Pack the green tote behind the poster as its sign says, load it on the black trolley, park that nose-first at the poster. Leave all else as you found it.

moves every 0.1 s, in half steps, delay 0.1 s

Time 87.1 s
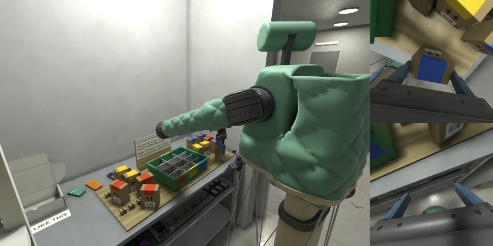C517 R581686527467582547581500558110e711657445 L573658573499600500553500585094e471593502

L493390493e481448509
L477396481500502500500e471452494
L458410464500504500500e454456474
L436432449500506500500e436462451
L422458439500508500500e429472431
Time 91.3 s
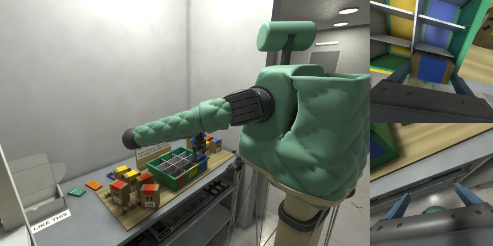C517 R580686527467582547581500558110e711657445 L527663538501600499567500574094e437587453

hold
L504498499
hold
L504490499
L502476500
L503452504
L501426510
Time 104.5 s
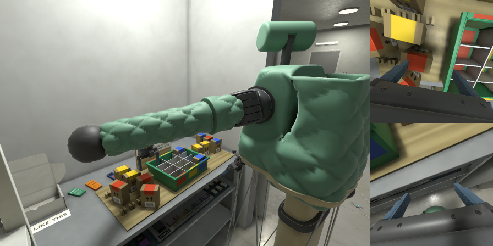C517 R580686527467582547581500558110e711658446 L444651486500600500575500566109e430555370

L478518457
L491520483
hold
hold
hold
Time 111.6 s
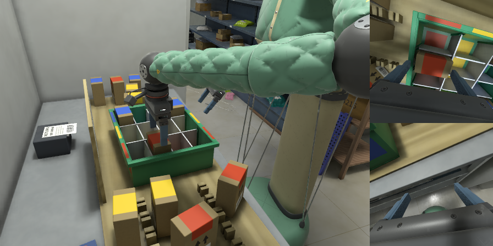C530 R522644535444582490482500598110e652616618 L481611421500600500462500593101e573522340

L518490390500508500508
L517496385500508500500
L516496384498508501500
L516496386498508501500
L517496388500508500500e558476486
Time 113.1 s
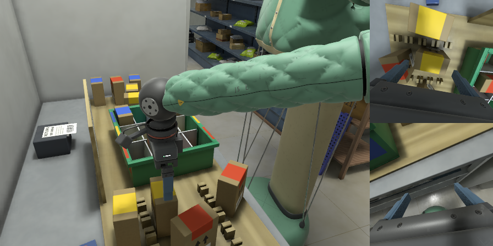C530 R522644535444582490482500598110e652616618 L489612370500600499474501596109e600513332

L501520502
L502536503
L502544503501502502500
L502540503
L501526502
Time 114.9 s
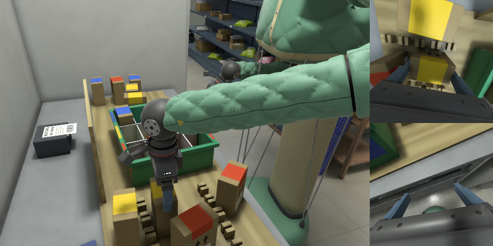C530 R522644535444582490482500598110e652616618 L489624370500600500474500597094e597517333

L501458502
L502426503
L502398503
L502382506
L496380515e511466495
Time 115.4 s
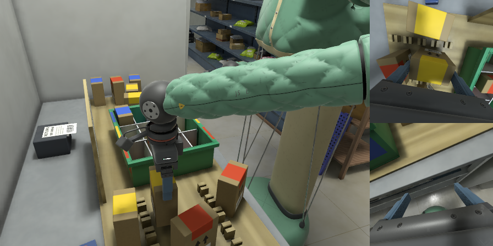C530 R522644535444582490482500598110e652616618 L488608370499600500474500597094e602511332

L486394536500498500500
L473410561
L463438585499496498500
L457466598499494498500
L454486608500494500500
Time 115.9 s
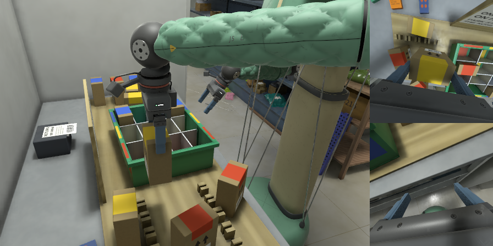C530 R522644535444582490482500598110e652616618 L482586384500600500472500596094e592509333

L454492608501494502500e412516523
L455494609501494502500e410518527
L456494606500494500500e407518530
L456496611500496500500e402518537
L454496608500496500500
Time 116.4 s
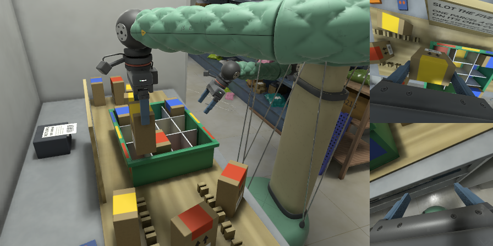C530 R522644535444582490482500598110e652615618 L471586409500600500467500594094e573513338

L454496608501494502500
L455496609501494502500
L456496606500494500500e405520556
L458498600500496500500e411516557
L472510569e440512540
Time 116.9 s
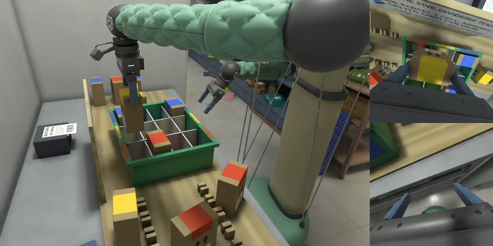C530 R522644535444582490482500598110e652615618 L457586438500600500462500593094e545518353

L485520539499498503500
L498516511
hold
L504496502
hold
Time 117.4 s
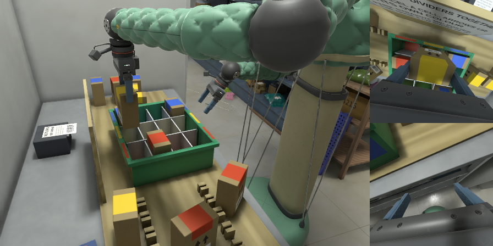C530 R522644535444582490482500598110e652616618 L454589445499600500461500592094e541520355

L501496504
hold
L502504503
L502520503499500498500
L502544503
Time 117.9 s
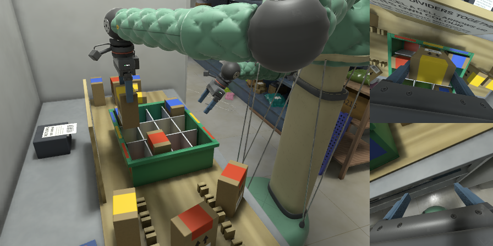C530 R522644535444582490482500598110e652616618 L454590445499600500461500592094e541520356

L502568503
L501584502
L503590501e497540514
L501582502e494536516
L502572503e494530513
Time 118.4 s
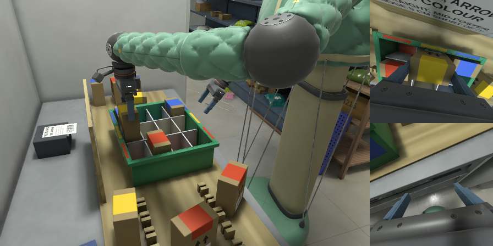C530 R522644535444582490482500598110e652616618 L454608445500600499461501592094e541529358

L502556503
L503536501
L503518501
hold
L502498503
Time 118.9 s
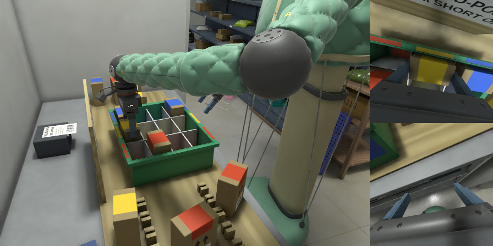C530 R522644535444582490482500598110e652616618 L454622445500600499461501592094e540534360

hold
hold
L501498502500500500510
L501498502500500500507
hold
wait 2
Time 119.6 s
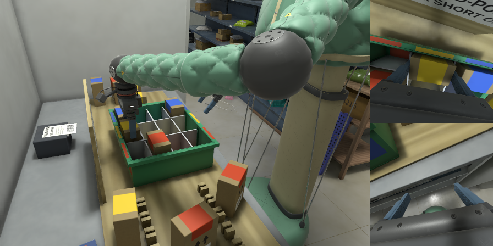C530 R522644535444582490482500598110e652616618 L454622445500600500461500592094e540535360

hold
L504488502
L504474502
L503450501
L501424497
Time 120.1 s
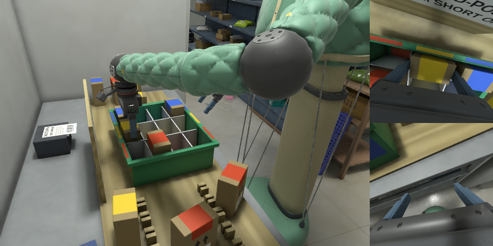C530 R522644535444582490482500598110e652616618 L454621445500600500461500592101e541534360

L503418476e511460481
L508436444500504500500e529458468
L514466413500506500508
L517486400500506500500
L518496394499506498500
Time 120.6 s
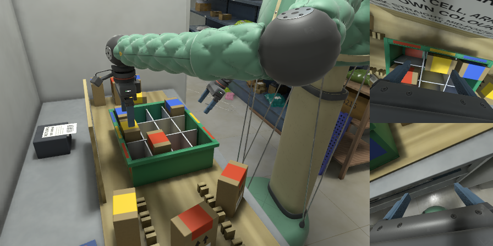C530 R522644535444582490482500598110e652615618 L455606435500600500463500593101e548525352

L517500395499506498500
L514500399500506500500e554482469
L517498395500504500500e557480470
L517496395500504500500e556482472
L518500394500506500500e554488476
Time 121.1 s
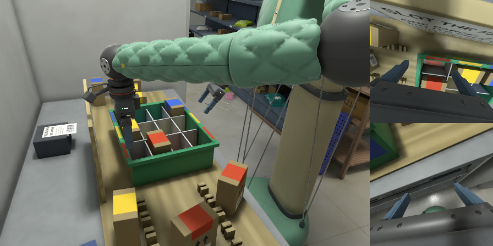C530 R522644535444582490482500598110e652616618 L459606407500600500468500595109e564521343

L517500392498506501500e550488478
L517498395498506501500e545488482
L517498395500506500500e540490485
L516498398500506500500e537490487
L517504402
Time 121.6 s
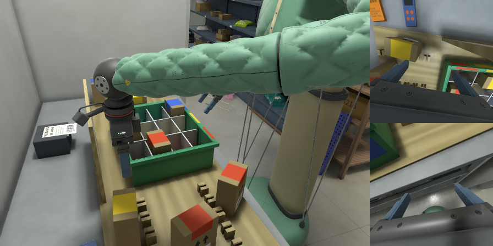C530 R522644535444582490482500598110e652615618 L464607376500600500474500596109e580516337

L516508408498504501500
L513518426497504499500
L507524460
L502522489
L501510502500500500500
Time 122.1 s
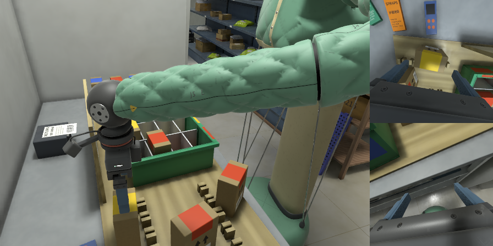C530 R523644535444582490482500598110e652615618 L467611358500600500477500597109e585516336

hold
hold
hold
hold
L501506502
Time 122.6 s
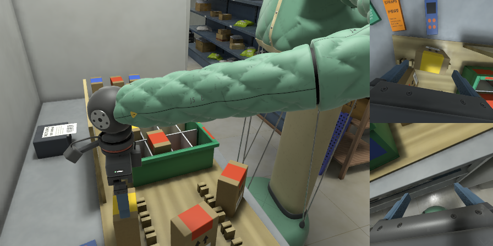C530 R522644535444582490482500598110e652615618 L467612358500600500477500597109e585517336

L501518502
L501536502
L501544502
L504540502
L503526501e489510505
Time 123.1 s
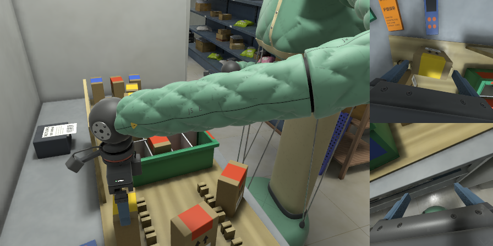C530 R522644535444582490482500598110e652615618 L467620358500600500477500597109e583520337

L501512502e488500503
Le492502503
hold
hold
L501496502
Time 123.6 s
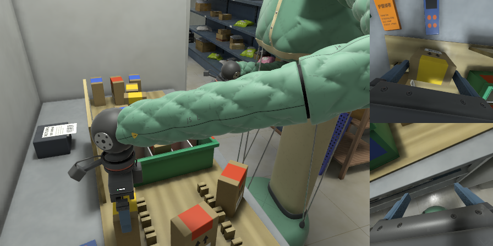C530 R522644535444582490482500598110e652615618 L467624358500600500477500597109e582521337

L501496502500500500478
hold
hold
hold
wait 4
L502488503500500500504
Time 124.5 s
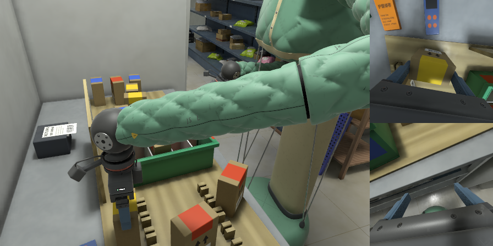C530 R522644535444582490482500598110e652615618 L467624358500600500477500597094e582521337

L502472503
L501442502
L501410502
L503386505
L502378511e518462491
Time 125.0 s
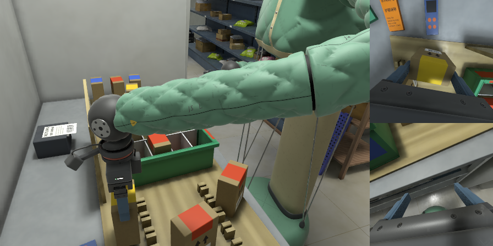C530 R522644535444582490482500598110e652615618 L467611358500600500477500597094e586516335

L503388527e510466493
L503400551500498500500e501476497
L502426578500496500500e487486502
L503450602500494500500
L504476615500494500500
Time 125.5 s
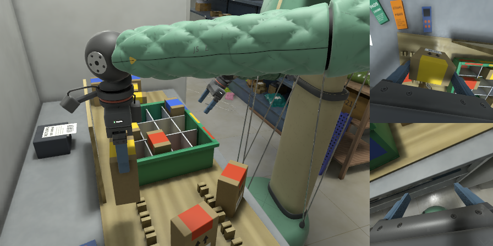C530 R522644535444582490482500598110e652615618 L468588367500600500475500597094e587510334

L506488616500494500500
L507494618500494500500
L507496618500494500500e451512516
L507498618500494500500e449510517
L507496618501496502500e442510522
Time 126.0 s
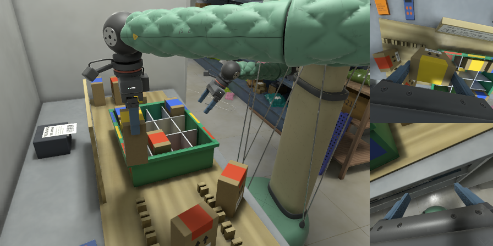C530 R522644535444582490482500598110e652615618 L468586397500600499470501595094e577512337

L505496619501496502500e439512524
L505496619500494500500
L506494621502494499500
L506496616502494499500
L506496616500494500500e427516539
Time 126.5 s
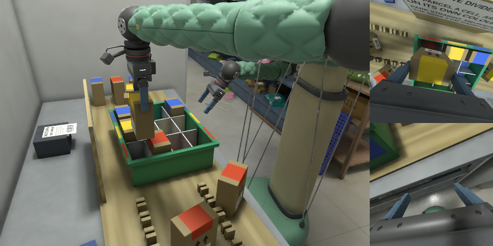C530 R522644535444582490482500598110e652616618 L469586427500600500465500594094e561516343

L506498616e423516544
L506504592500496500500e442518536
L506518559e463520527
L503520527
hold
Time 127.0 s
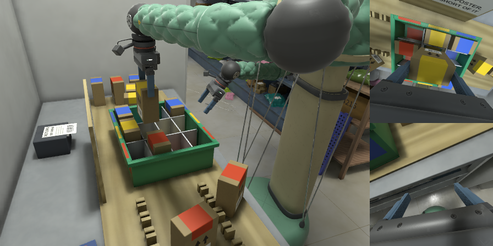C530 R522644535444582490482500598110e652615618 L469588451500600500461500592094e546520352

hold
hold
hold
hold
L502512503
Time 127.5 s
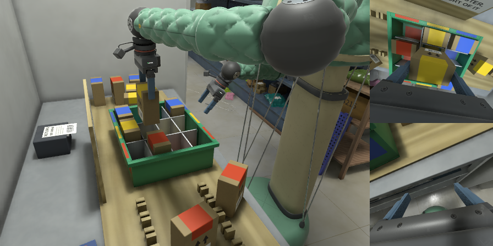C530 R522644535444582490482500598110e652615618 L470589452500600500461500592094e545521353

L501532502
L501560502
L501578502
L503588501e498538511
L504590502e496536512
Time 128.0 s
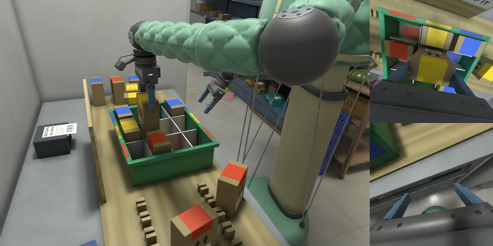C530 R522644535444582490482500598110e652615618 L469604452500600500461500592094e545528355

L502576503
L504564502
L501544502
L501528502
L501510502
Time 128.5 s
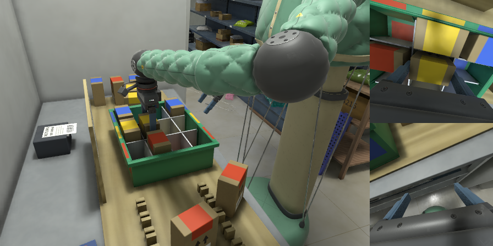C530 R522644535444582490482500598110e652616618 L470621452500600500461500592094e545535357

hold
hold
L502498503498500501510
L502498503498500501507
hold
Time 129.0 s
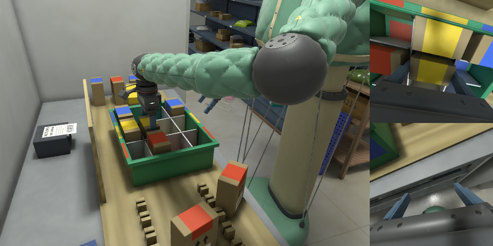C530 R522644535444582490482500598110e652616618 L469622452500600499461500592095e545535357

hold
L501498502
hold
L501488502
L501474502
L504452499
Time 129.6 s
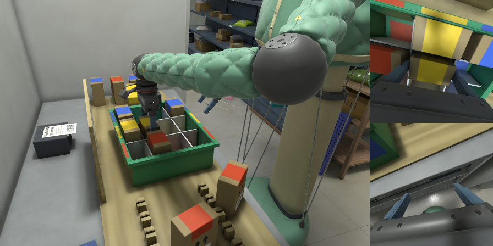C530 R522644535444582490482500598110e652616618 L469622452500600499461501592101e545535357

L509426496500502500500e506464484
L526428478500510500500e524458472
L552454451500520500500e557462455
L573486430500528500508
L580496422500530500500
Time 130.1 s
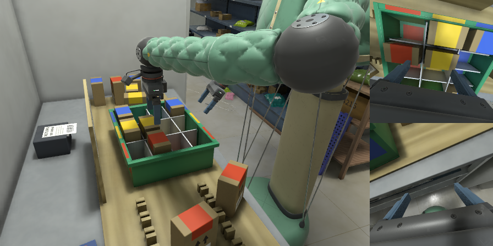C530 R522644535444582490482500598110e652615618 L479609443499600500473500596101e556526348

L579498423500530500500
L577498427499530498500
L577498427499530498500
L578496426499530498500e602462461
L579496423500530500500
